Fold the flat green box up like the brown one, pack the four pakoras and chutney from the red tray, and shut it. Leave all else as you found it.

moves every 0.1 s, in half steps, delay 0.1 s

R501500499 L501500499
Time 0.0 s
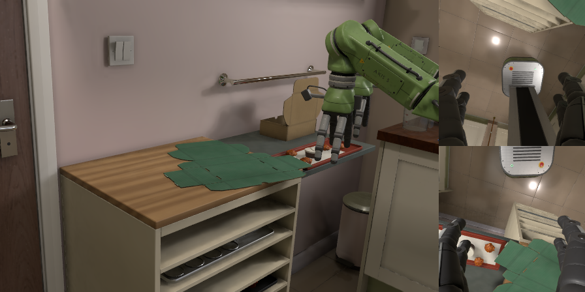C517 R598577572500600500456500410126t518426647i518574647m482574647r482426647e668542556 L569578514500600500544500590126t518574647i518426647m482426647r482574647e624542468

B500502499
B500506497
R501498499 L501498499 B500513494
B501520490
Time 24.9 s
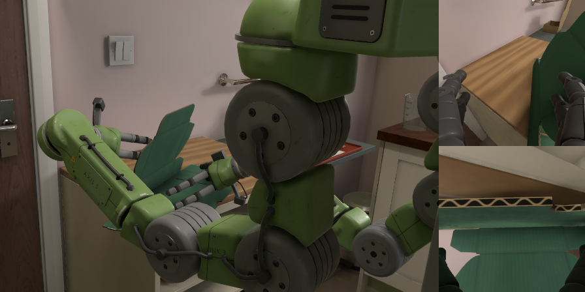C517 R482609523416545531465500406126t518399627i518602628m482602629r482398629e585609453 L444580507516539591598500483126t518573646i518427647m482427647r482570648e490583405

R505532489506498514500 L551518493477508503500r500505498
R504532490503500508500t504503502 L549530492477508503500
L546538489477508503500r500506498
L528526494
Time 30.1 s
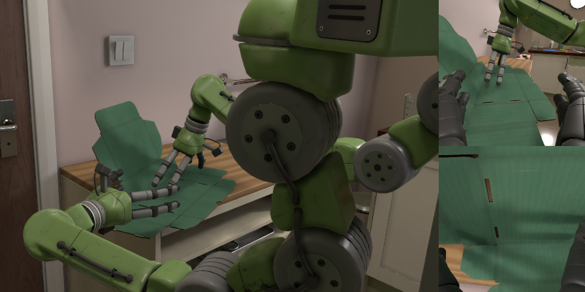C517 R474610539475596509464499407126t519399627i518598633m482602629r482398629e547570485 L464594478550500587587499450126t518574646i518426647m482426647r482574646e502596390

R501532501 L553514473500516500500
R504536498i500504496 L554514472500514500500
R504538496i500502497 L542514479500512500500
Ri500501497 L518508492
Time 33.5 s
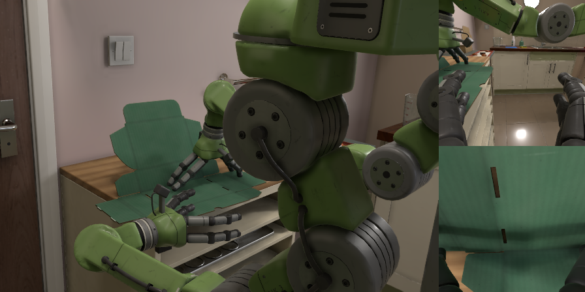C517 R493615544489598517420502440126t520398627i518612619m482602629r482398629e554576483 L498603473576499565565500424126t518574646i518426647m482426647r482574646e512597387

R507528501495512509500i500492508
R506528500499512504500i500492507
R507528498499510504500i500491507
Rt503503502i500489508m500499501
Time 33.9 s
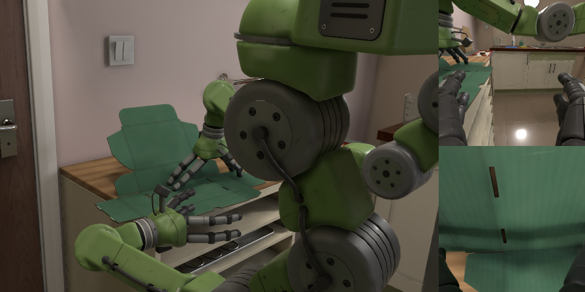C517 R493615544490598518419502441126t519399627i518609622m482601629r482398629e553576483 L498603473576499565565500424126t518574646i518426647m482426647r482574646e512598387

R508530500i500488508m500501500
Ri500487508
R510526501t502503502
R510512501m500501499 L507506504
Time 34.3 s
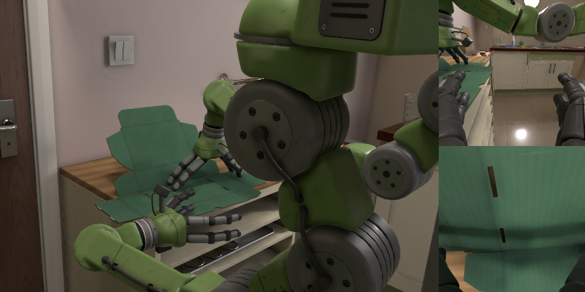C517 R493614544488598517419500441126t519398626i518606626m482601630r482398629e554576483 L498603473576499565565500424126t518574646i518426647m482426647r482574646e512598387

R510494501500508500500t502504502 L514512505
R507492496503498500500 L516514504
R501496487503486500500t500502501i500498499 L516512501499498501500
R501504487503488500500t498498499i500503497 L517512500
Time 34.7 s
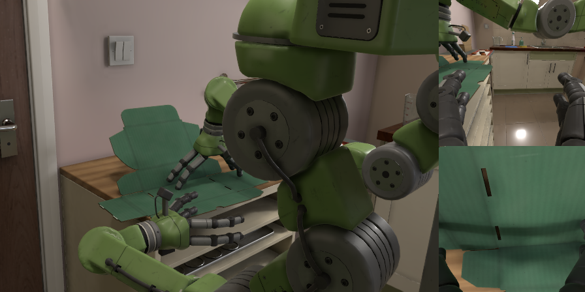C517 R493613544487598516420499440126t521402628i518594634m482602629r482398629e554575483 L500606474576500565565500424126t518574646i518426647m482426647r482574646e514598386

R503514491i500507495 L517514500
R503530494501498499500t498498499i500510493 L516514501
R503542494i500511492 L516514501
R501542493i500511492 L510512501499500499500
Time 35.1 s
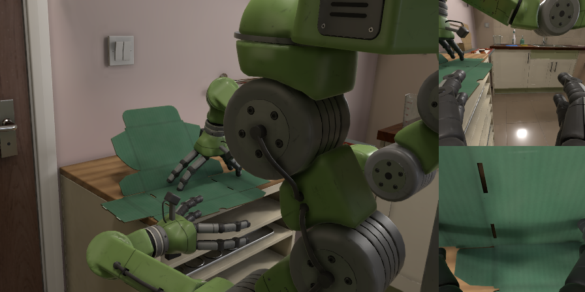C517 R493613543484598515422497438126t519399627i518594633m482602629r482398629e555576483 L503608474575500566566501425126t518574646i518426647m482422645r482574646e516599385

Ri500512491 Lm500506502
Ri500513490 Lm500506503
R500540492i500513490 Lm500507503
Rt500499500i500513490 L503508503
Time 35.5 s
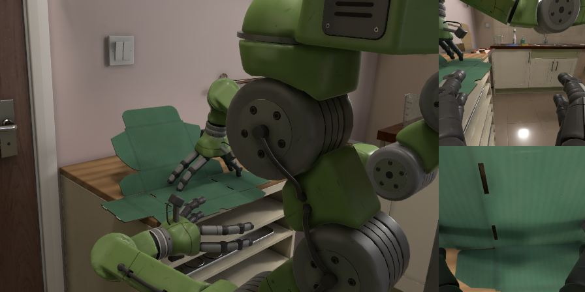C517 R493613543486598515422498438126t518399627i518598631m482602629r482398629e554576483 L504608474575500566566502425126t518574646i518426647m482424646r482574646e516599385

Ri500513489 L514506500m500506502
Rt501500500 L525506497m500506502
Ri500503496 L524516506
Ri500500499 L518524522500500497500m500499500
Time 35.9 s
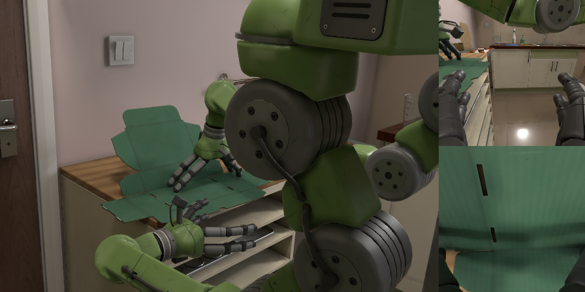C517 R493615543488598517422501438126t517397626i518610622m482602629r482398629e554576482 L507609473575500566566501425126t518574646i518426647m482428647r482574646e518599383

Rt501502501i500498502 L509520531m500497499
Rt502502501i500496503 L505510532
Ri500495503m500499500 L499504535m500498499
Ri500493504 L495498537t500501500
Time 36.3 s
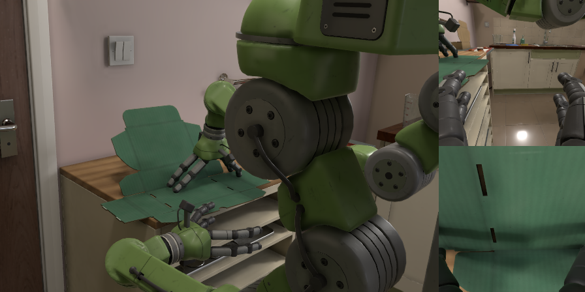C517 R493615543488598517422502437126t518398626i518609622m482603628r482398629e554577482 L510613480575499566566500425126t518573646i518426647m482427647r482574646e515600386

Ri500492505 L496476524
Rt501503501i500492504 L497456509
Ri500493503m500501499 L496450504496500504500
Ri500495501m500502498 L492450512496500507500t500497500i500503500m500503500r500497500
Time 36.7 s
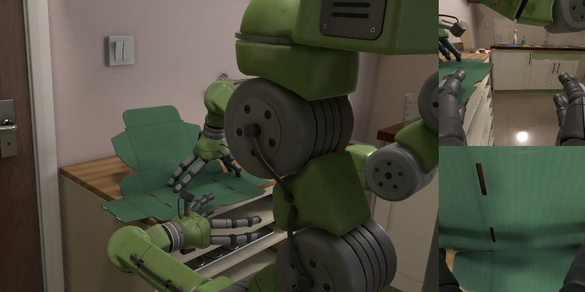C517 R493615543488598517422501437126t519398626i518608623m482601630r482398629e554576482 L509609484575500566566499425126t518574646i518426647m482426646r482574646e514600387

Rt501503501i500496500m500502498 L484454520496500510500t500492502i500510503m500510503r500490503
Rt501504502i500496500 L478462529495500511500t500483505i500523506m500523506r500476506
Ri500497499 L477468536495500511500t500473505i500540505m500538504r500460505
Ri500498499 L474476539493500513500t500472503i500542501m500539500r500458501
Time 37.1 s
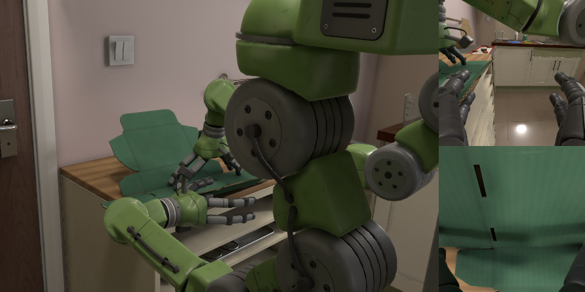C517 R493614543489598517422502437126t518398627i518609622m482600630r482398629e554576482 L506600487575508566566498425115t518566648i518435649m482439650r482565649e511597390

Ri500498497 L470488540492500514500t500475499i500538496m500534495r500462496
Ri500499496m500503498 L467496543490500516500t500481495i500527491m500523491r500473491
Ri500500496 L467508543489502514500t500505495i500481496m500475495r500519496
Ri500501495m500503498 L471516539490502513500t500518497i500467499m500456496r500533499
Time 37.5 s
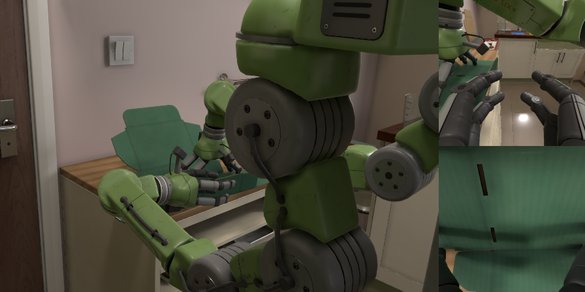C517 R493615543488598517422502437126t518399627i518609622m482601629r482398629e554576482 L500597496573519565567499425035t518533650i518482648m482485648r482518648e505594398

Ri500501494 L482514524t500525499i500461500m500443494r500539500
Ri500501494 Lt500521500i500472499m500449489r500528499
Ri500502494 Lt500514500i500483499m500458488r500517499
Ri500502493 Lm500469489
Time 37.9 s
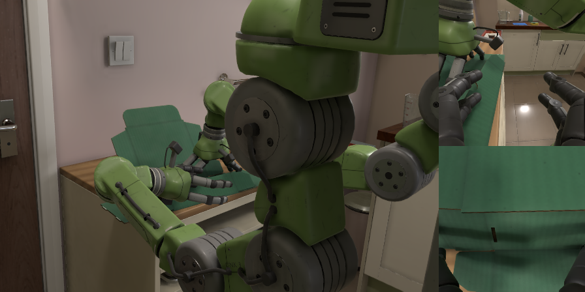C517 R493615543489598518422503437126t518399627i518611621m482603629r482398629e554577482 L496599501573525564566500425094t518556647i518446647m482440644r482554647e500592404

Ri500502493 Lm500474490
Rt502503502i500502493 Lm500477492
Ri500502493 Lm500479493
Ri500502493 Lm500480494
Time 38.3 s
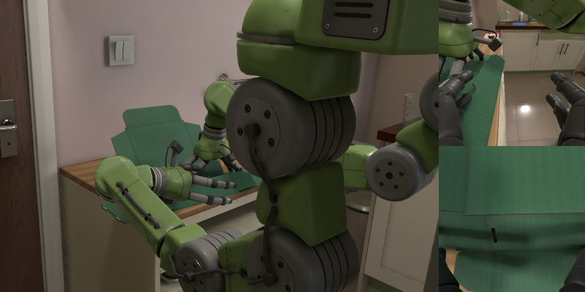C517 R493615543489598518422503438126t518399627i518611620m482603629r482398629e554577482 L497598501573525564566501425110t518563647i518437647m482431643r482563647e501592403

Ri500502493 Lt500499500m500490498r500499500
Ri500502493m500501498 L498504496498498496500t500498500i500503500m500505502r500497500
Rt503503502i500502493 L504498487501500493500t500488501i500517502m500523504r500483502
Ri500501493 L505496477504500493500t500478501i500532501m500538502r500469501
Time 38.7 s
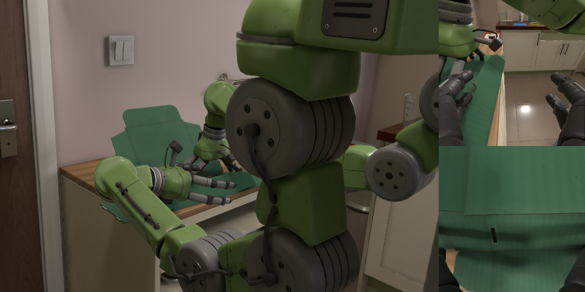C517 R493615543489598518422503437126t518399627i518611620m482603628r482398629e554577482 L497598501573525564566501425109t518563647i518438647m482431645r482562647e501592403

Ri500501493 L502496472504500493500t500469499i500544496m500550496r500456496
Ri500501493 L500504462504500493500t500474497i500537493m500539493r500463493
Ri500501493 L502508452506500494500t500508499i500486499m500484499r500514499
Rt501504502i500501493m500503497 L497514448506502494500t500520500i500469502m500461501r500531502
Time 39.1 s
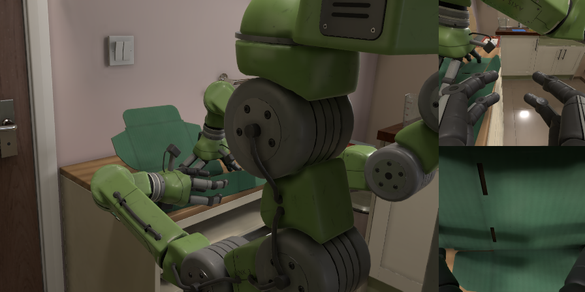C517 R493615543489598518422502437126t519398627i518611620m482601629r482398629e554577482 L497597494573519565566500425038t518532647i518479645m482480645r482521645e504593398

Ri500501493 L487518447504502493500t500511500i500480502m500466501r500520502
Rt501504503i500501493 L470524444501500496500t500501499i500492499m500477497r500508499
Ri500501493m500503497 L455526443499498501500t500499499i500498499m500492498r500502499
Rt500504503i500501494 L449524446497496503500t500501500m500505501
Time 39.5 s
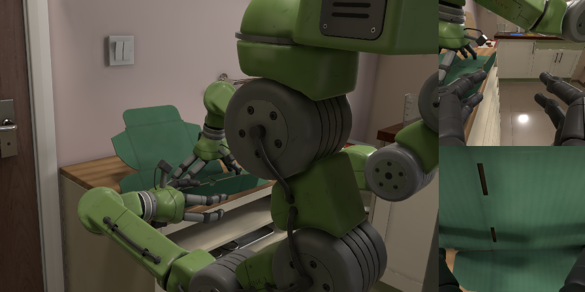C517 R493615543489598518422503437126t519399627i518612620m482602629r482398629e554577482 L494601482574514566567500426073t518546647i518457647m482446646r482543647e507595392

Ri500501494 L451520456497496503500t500499500i500500499m500504501r500501500
Ri500501494 L461514480i500501500m500508501r500499500
Ri500501493 L470508508t500497500i500503500m500507500r500497500
Ri500501493m500504496 L472502523t500501500r500499500
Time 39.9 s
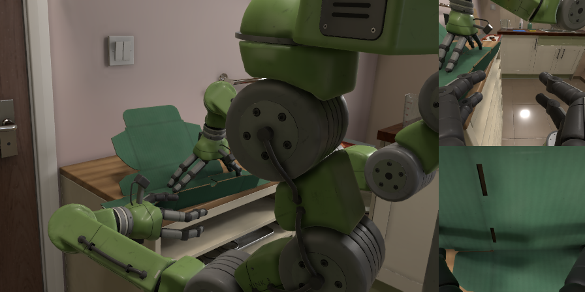C517 R493615543489598518422502437126t518398627i518611620m482602629r482398629e554577482 L484605474572516568569500427074t518545646i518455646m482447646r482546647e504595391

Ri500501493 L471500530499500501500t500491500i500515499m500514501r500485499
Rt501505503i500501493 L475500529t500480497i500529495m500527497r500471495
Ri500501493 L481500526t500470493i500540488m500540491r500459488
Ri500501493 L485502524t500500501i500495501m500501500r500504501
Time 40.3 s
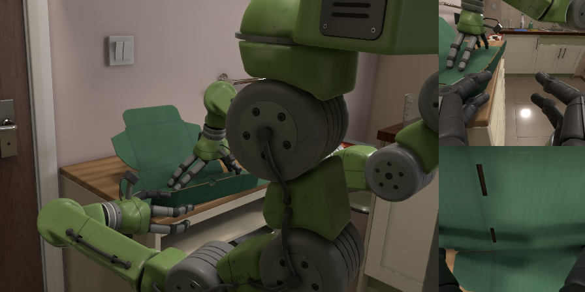C517 R493615543489598518422502437126t518398627i518611620m482602629r482398629e554577482 L478605479572517567568500427051t518536646i518469645m482463646r482533646e497594396

Ri500501493 L486500523t500505503i500485505m500492503r500512504
Ri500501493m500504496 L489500520t500512504i500475507m500481505r500520506
Ri500501493 L491500521t500501501m500496502r500505502
Ri500501493 L494502524i500492501
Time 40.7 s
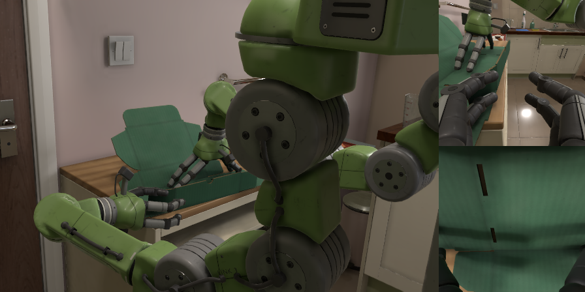C517 R493615543489598518422503437126t518399627i518612619m482602629r482398629e554577482 L475605484572517567568500427047t518532647i518469647m482467647r482531646e493593400

Rt501505503i500501493 L497500530i500496501m500502500r500499500
Ri500501494 L504500531t500498499i500501500m500503499r500498499
Ri500501494m500504496 L509500534t500489497i500511498m500515496r500485496
Ri500501494 L516500532t500481494i500522493m500527491r500473491
